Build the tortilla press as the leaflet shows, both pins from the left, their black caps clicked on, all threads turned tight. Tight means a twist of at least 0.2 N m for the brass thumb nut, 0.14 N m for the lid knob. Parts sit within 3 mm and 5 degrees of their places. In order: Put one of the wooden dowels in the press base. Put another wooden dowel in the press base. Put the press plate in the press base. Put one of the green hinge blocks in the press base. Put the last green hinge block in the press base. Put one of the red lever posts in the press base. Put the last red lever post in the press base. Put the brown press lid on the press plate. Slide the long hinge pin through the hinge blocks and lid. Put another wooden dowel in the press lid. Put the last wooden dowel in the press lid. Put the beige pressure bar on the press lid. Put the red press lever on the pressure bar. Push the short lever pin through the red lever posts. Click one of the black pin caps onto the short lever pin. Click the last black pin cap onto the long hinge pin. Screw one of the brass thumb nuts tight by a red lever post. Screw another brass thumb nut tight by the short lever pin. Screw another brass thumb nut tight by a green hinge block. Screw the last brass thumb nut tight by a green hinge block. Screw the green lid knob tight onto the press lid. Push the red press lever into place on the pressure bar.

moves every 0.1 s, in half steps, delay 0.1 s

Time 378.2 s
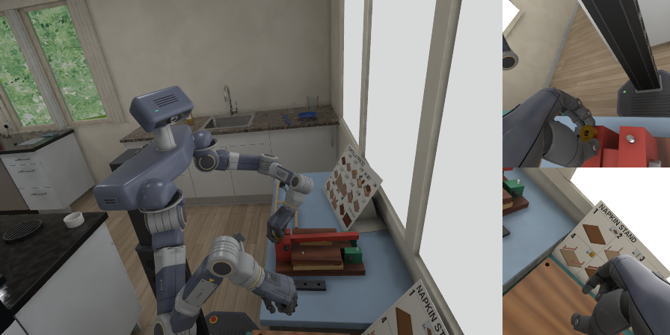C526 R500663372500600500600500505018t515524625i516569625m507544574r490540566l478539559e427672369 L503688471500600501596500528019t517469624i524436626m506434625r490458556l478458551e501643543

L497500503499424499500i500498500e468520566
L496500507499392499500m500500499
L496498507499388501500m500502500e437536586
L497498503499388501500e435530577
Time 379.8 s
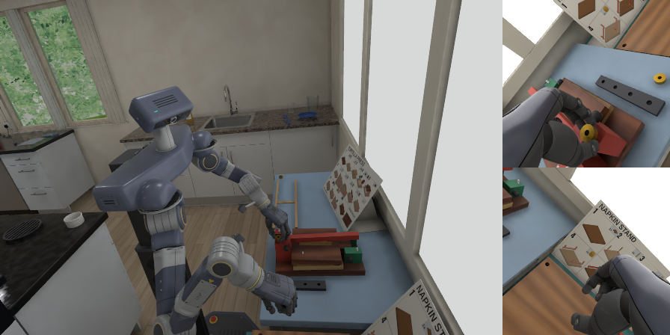C526 R500663372500600500600500505018t515524625i516569625m507544574r490540566l478539559e427672369 L502688471500600500424499565018t516468625i525435626m506434625r490460565l479461559e475666562

L500500506500604500500t500489497i498508498m500504499r500500497l501499497
L502498504499602501500t500488497i498509498r500500497
L503498503497602500500t500489497m500505499l500500498
L501498501497604500500r500500497l500500498
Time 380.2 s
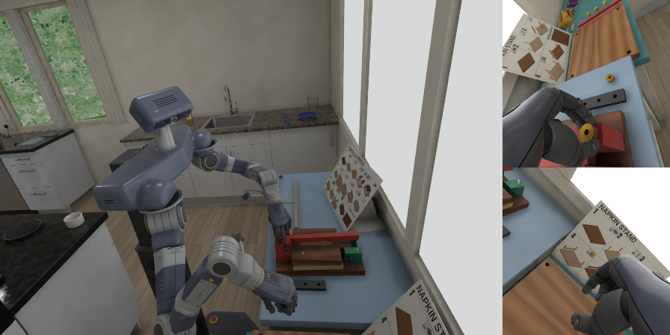C526 R500663372500600500600500505018t515524625i516569625m507544574r490540566l478539559e427672369 L502689471500600502491498600018t516467624i525435626m506434625r490460561l479460555e481655568

L501498501497610500500l500500498
L501498501499612501500
L500498500500612500500r500499498l500499498e569462425
L499498499499612499500t500494498i499505499m500503499r500500499l500500499
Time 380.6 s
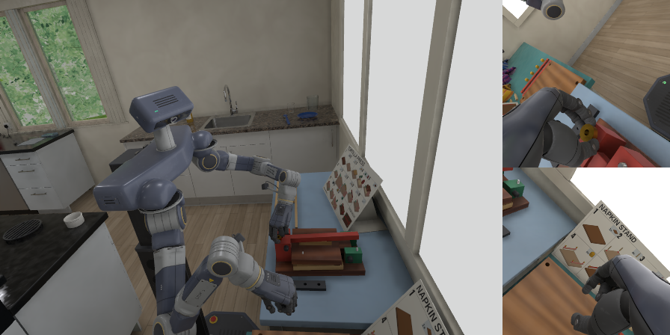C526 R500663372500600500600500505018t515524625i516569625m507544574r490540566l478539559e427672369 L503689471500600501558500582017t516467625i525436626m506434625r490460559l479460553e491650559

L497498500500612500500t500499500i500501500m500501500r500500501l500500501e556458410
L497498500500590500500t500501500i500498500m500498500
L497498500500546500500t500502500i500497500m500496500r500500501
Lt500502500i500496500m500496500
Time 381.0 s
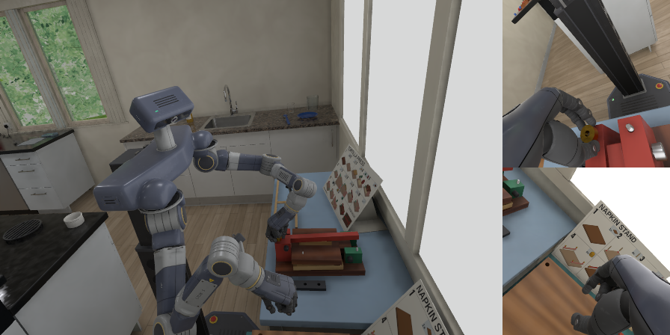C526 R500663372500600500600500505018t515524625i516569625m507544574r490540566l478539559e427672369 L503688471500600500599500517020t516470625i525435626m506434625r490460559l478460553e502642541

Lm500498500
Lm500502500
L500500503500478500500m500503500
L500500503500436500500e474520556
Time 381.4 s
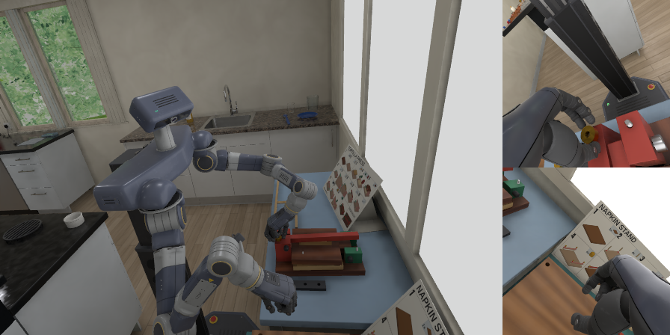C526 R500663372500600500600500505018t515524625i516569625m507544574r490540566l478539559e427672369 L503688471500600500599500512025t516471625i525431626m506431625r490460559l478459554e503642540

L497500506500402500500t500502499i499501499r500500502l500500502
L496500507500390500500t499502499r500501503e443534592
L496498504499388499500r500500502e436532585
L497498503499388499500r500500502l500500502
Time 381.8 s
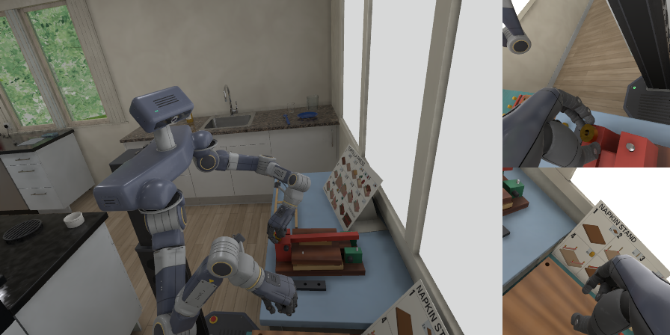C526 R500663372500600500600500505018t515524625i516569625m507544574r490540566l478539559e427672369 L503689471500600501573500568025t516473624i524432625m506432626r490460561l478460555e494647555

L499498501500390500500r500500502e436528561
L497500500499396501500i500501500m500502499
L494500500500398500500r500500502e445552514
L496500502500396500500l501501501
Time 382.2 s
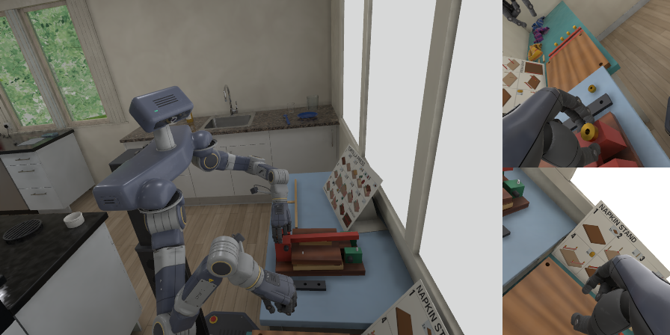C526 R500663372500600500600500505018t515524625i516569625m507544574r490540566l478539559e427672369 L503689471500600500491500600026t515473624i524432625m506432625r490460564l478460557e478657568

L499498501500394500500t500496500i500499500m500501500r500500502l501501503e470562468
L499498501500392500500
L499498501500398500500m501500500
L499500501501438499500t500497500m500501500
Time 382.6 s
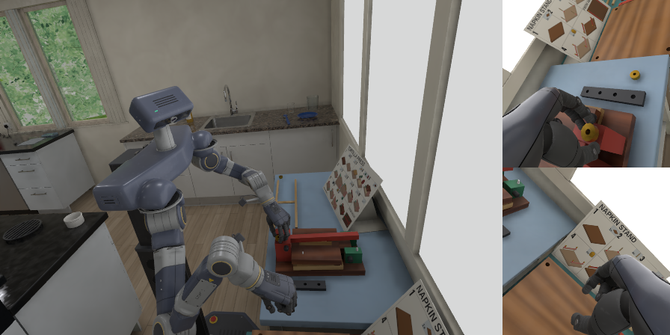C526 R500663372500600500600500505018t515524625i516569625m507544574r490540566l478539559e427672369 L502688471499600500430500571024t515471624i524432625m506432626r490460566l479461559e474667562

L499500501501488499500t500497500
L500502503503548500500t500497500
L500502506503592500500t500500499i500501500m500501500e500448569
L500502506500608500500t500496499i499503500m500503499r500499499l500500498
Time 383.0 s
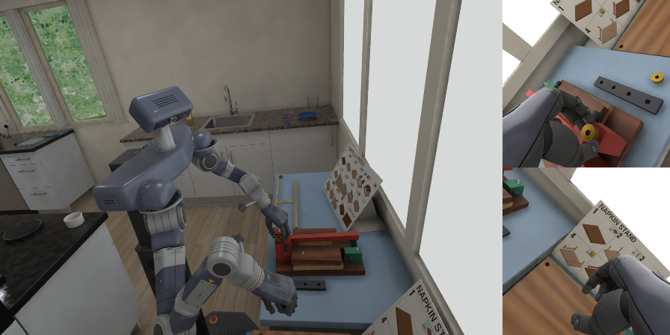C526 R500663372500600500600500505018t515524625i516569625m507544574r490540566l478539559e427672369 L502688471500600501428499569021t515469624i524431625m506433626r490460566l479461560e474666563

L500500503499608501500t500492498i499505499m500506498r500500497
L501498501497606500500t501491498i499506499l501500497
L500496500497608500500t501492498i500507498m500506498r500500497
L497496500499610501500r500500497l501499498
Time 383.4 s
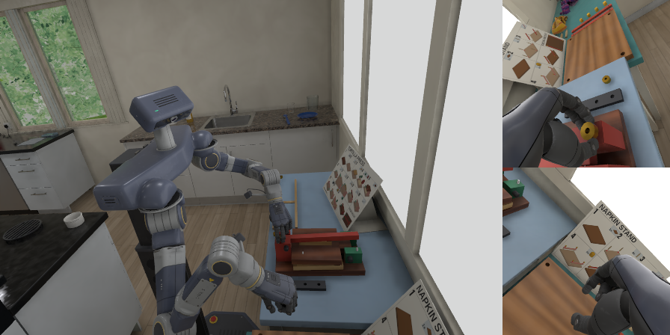C526 R500663372500600500600500505018t515524625i516569625m507544574r490540566l478539559e427672369 L503689472500600501489499599018t516466624i523432625m506434625r490460563l479461558e479656568

L497498500500612500500r500500497l500500498
L496498502500612500500r500500497l500500498
L496496502499612501500t501493498i499504499m500504499l500500498e566464419
L496496502499612501500t500497500i500501500m500501500r500499500l500499500
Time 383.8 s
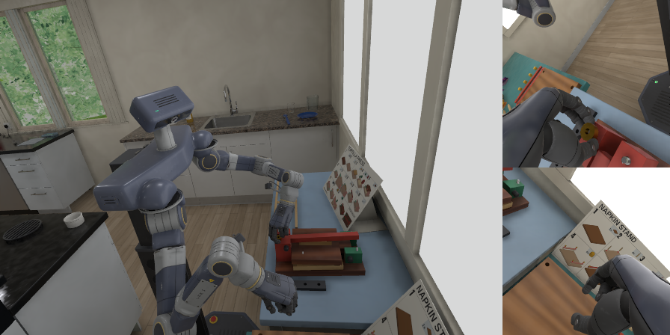C526 R500663372500600500600500505018t515524625i516569625m507544574r490540566l478539559e427672369 L503689471501600501566499575018t515467624i524433625m506435625r491460560l479460555e492649557

L494496503500602500500t501500500i500499500m500499500r500500502l500500501e550460415
L496498504501528499500t500501500i500498500m500498500
L496500504501442499500t500500499
L496500507500398500500i500501500e451534580
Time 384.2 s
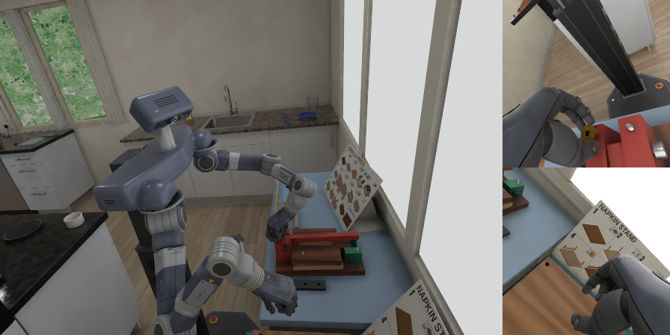C526 R500663372500600500600500505018t515524625i516569625m507544574r490540566l478539559e427672369 L503689471501600500594499534022t515470625i524432625m506433625r491460561l479460555e498645548

L497500506499390501500m500501500e441532585
L497500503500388500500i500502500m500501500
L499498501500388500500
L499498501499392499500m500503499
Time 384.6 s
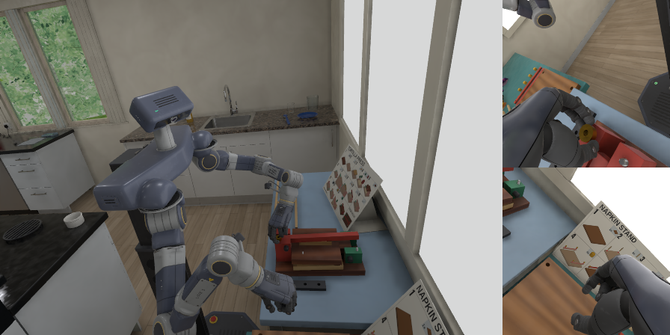C526 R500663373500600500600500505018t515524625i516569625m507544574r490540566l478539559e427672369 L503689472500600501549499587022t515469624i524433625m506431626r491460561l479460555e489650561

L499500501499396499500i500501500e441542527
L496500502500398500500m500503499e448558500
L499498501500396500500t500502501i499500500m500502499r500500502l500500502
L500498503500392500500t500498501i499500500m500501499r499500505l500501504
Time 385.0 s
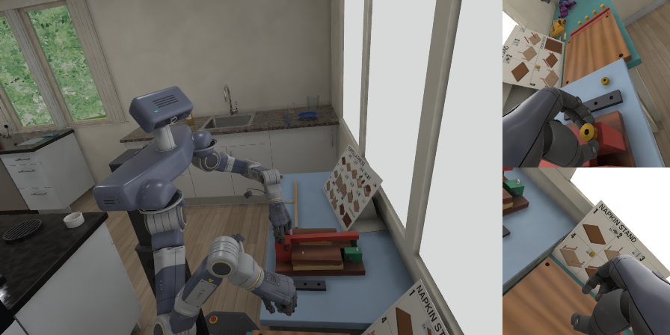C526 R500663372500600500600500505018t515524625i516569625m507544574r490540566l478539559e427672369 L502689471500600500473499596021t515469624i524433625m506432626r491460561l479460555e476660568

L499498501500388500500
L500498500499416499500t500495500
L501498501500462497500t500495500m501500500
L502500504501520499500t501497499i500502500m500501500
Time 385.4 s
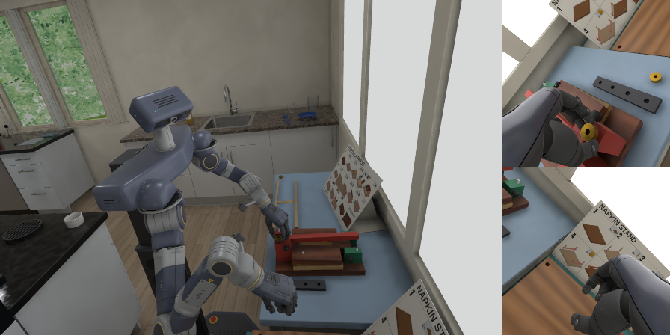C526 R500663372500600500600500505018t515524625i516569625m507544574r490540566l478539559e427672369 L502688471499600499415500553021t515468625i524432625m506432625r490460566l478461559e474671556

L500500503503574500500t501493497i500504499m500502499r500499498l501500499
L500502506501602501500t501488496i500506499m499505499r500500497l501500497
L502500504500608500500i499506498
L502498504497608500500t499490497r500500497l501500497
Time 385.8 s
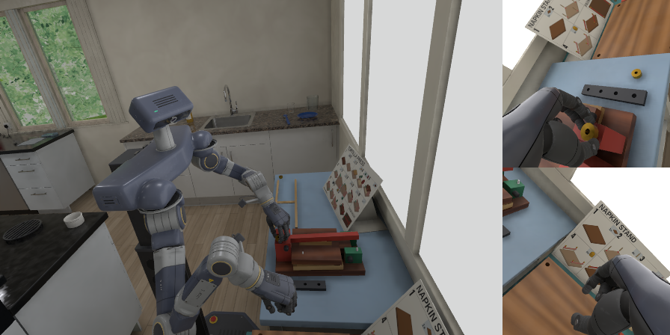C526 R500663372500600500600500505018t515524625i516569625m507544574r490540566l478539559e427672369 L502689471499600501443499582018t516466624i524433625m506433625r490460565l479461558e474665564

L501498501497608500500m500505498r500500497l501499497
L501498501497608500500
L500498500499610501500t499491497r500500497l500500498
L500498500499612501500t499491497l500500498
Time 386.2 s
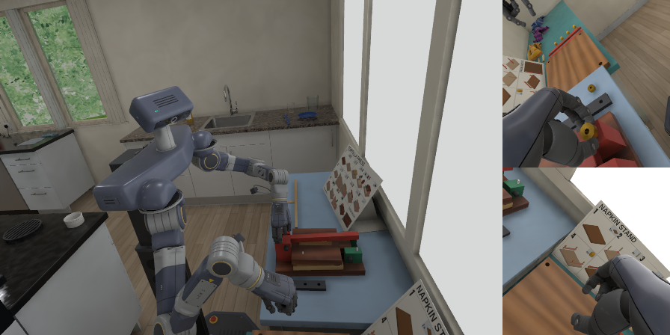C526 R500663372500600500600500505018t515524625i516569625m507544574r490540566l478539559e427672369 L503689472500600501530499595018t515466624i523433625m505433625r490460561l479460554e487652563

L497498500499612501500r500499497l500500498e569460425
L497498500499612499500t500495498i500503499m500503499r500500499l500500499
L497498500499612499500t501499500i500499500m500501500r500500501l500500501
L496498502500590500500t501501500i500498500m500498500e542466424
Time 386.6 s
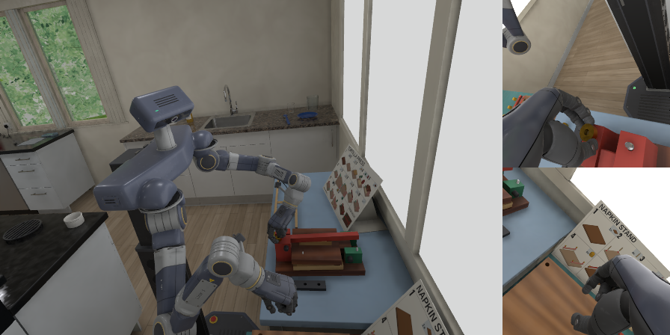C526 R500663372500600500600500505018t515524625i516569625m507544574r490540566l478539559e427672369 L503689471500600500586500551018t514467624i523434625m505433625r490460558l479460552e497646550

L496498502500546500500i500497500
L497498503i500499500r500500501
Li500502500m500501500
Lm500503500
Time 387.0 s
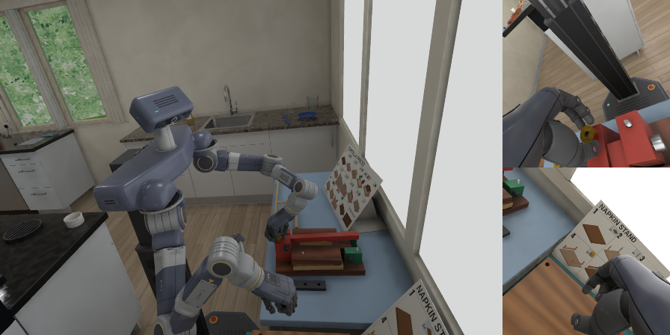C526 R500663372500600500600500505018t515524625i516569625m507544574r490540566l478539559e427672369 L503688471500600500599500511023t516470625i523432625m505431625r490460560l478460554e502642540

L500500500500478500500t499497499
L499500499501436499500t499497499m500502500
L497500500501402499500e457532577
L497498503499390499500t499497499
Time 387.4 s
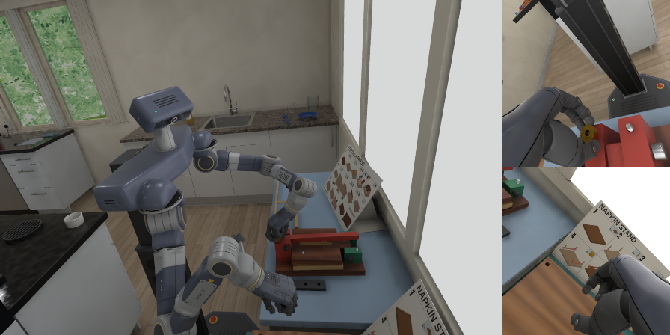C526 R500663372500600500600500505018t515524625i516569625m507544574r490540566l478539559e427672369 L503689471500600501591499542020t515469624i524434625m505433625r490460560l478460554e497646550

L496498504497388500500i500501500e436534585
L494500503499388501500i500502500
L494500503500390500500t502497500
L496500502500396500500
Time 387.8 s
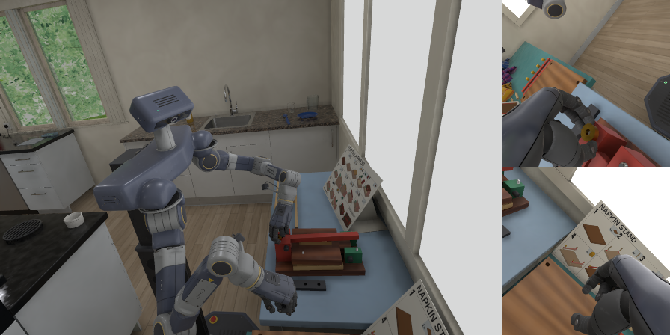C526 R500663372500600500600500505018t515524625i516569625m507544574r490540566l478539559e427672369 L503689471500600500529500596020t513468624i524434625m505434625r490460560l478460554e484653566

L496500502500398500500i499502500
L494500500500398500500t503496500
L496500499500398500500t503498500i500501500m501500500r500499506l500501506
L497500500501394499500t503494499i500502500m501502500r500499505l501501505
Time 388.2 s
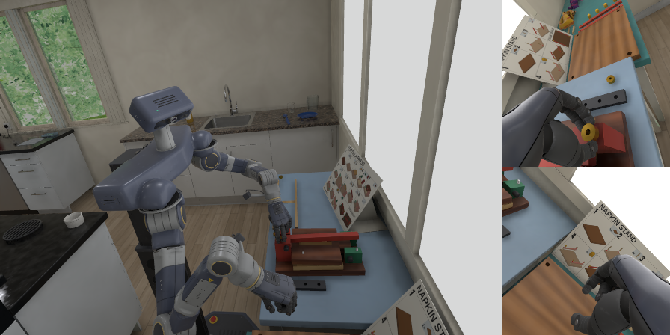C526 R500663372500600500600500505018t515524625i516569625m507544574r490540566l478539559e427672369 L503688471499600500463500593020t513468624i523434625m505434625r490460560l478460554e477658568

L497500500501398499500t503490497i500504499m501504499r500499501l501500501
L499500499501434499500t502488496i499505498r500500497
L499500499501482499500i499505498r500500497
L499502501501542499500t503488497i499506499m500505499r500500497l500500498
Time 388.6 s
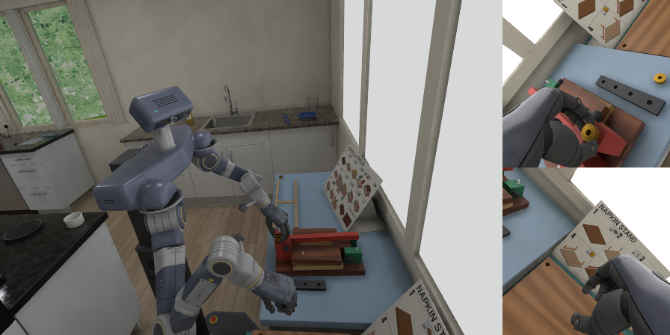C526 R500663372500600500600500505018t515524625i516569625m507544574r490540566l478539559e427672369 L502688471500600499413500550018t513468624i524435625m507435625r490460562l479461556e476669557

L500502503503590500500r500500497l500500498
L500502503503606500500l500499498e512430566
L499502501500604500500r500500497l501499498
L499502501500602500500
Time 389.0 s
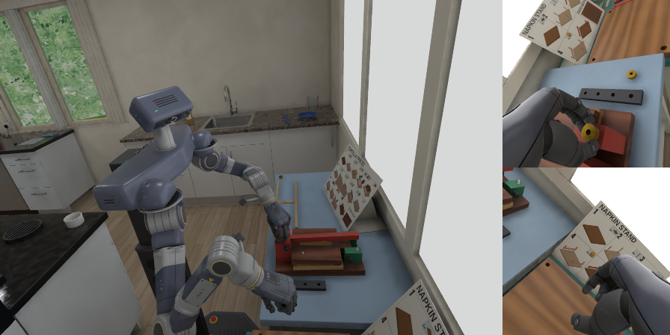C526 R500663373500600500600500505018t515524625i516569625m507544574r490540566l478539559e427672369 L503688471500600501450499587018t514467624i524434626m506436625r490460560l479460554e477660567

L499500501500602500500t501488496r500499498l500499498
L499500501500604500500
L497502500499608501500
L497500500500612500500t500489497r499499499l500499499
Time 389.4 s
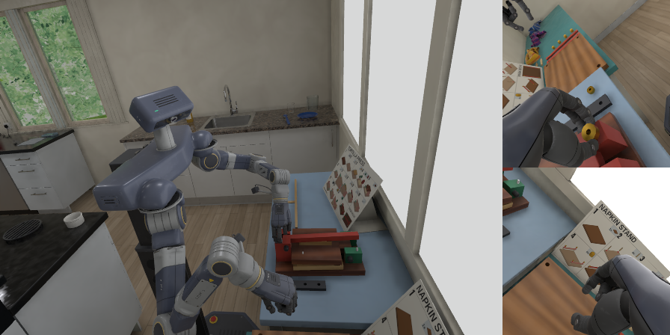C526 R500663372500600500600500505018t515524625i516569625m507544574r490540566l478539559e427672369 L503688471501600501524499597017t515467624i524434626m507435625r491459557l479459552e485650567

L497500500500614500500
L497500500501614501500t500495499i500503499m500502499e563464408
L496500502500612500500t501500500i500499500m500499500r501501501l500501501
L497500503500552500500t501501500i500498500m500498500
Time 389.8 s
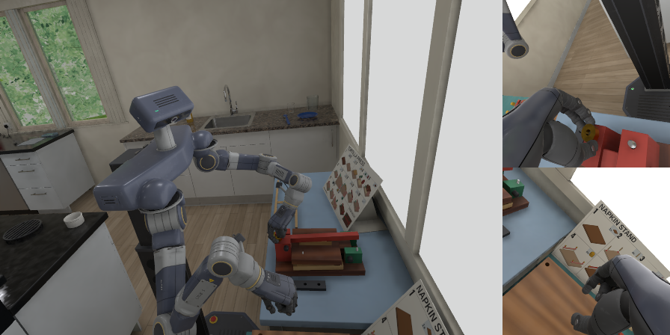C526 R500663372500600500600500505018t515524625i516569625m507544574r490540566l478539559e427672369 L503688471500600500593500538018t513468624i524434626m506435625r490458557l478458551e501642544

L496500504500462500500t501502500i500496500m500497500e487508531
L496500507501406499500i500497500
L496500507500390500500i500499500m500499500
L499500504499388499500t500501499i500501500e436530585
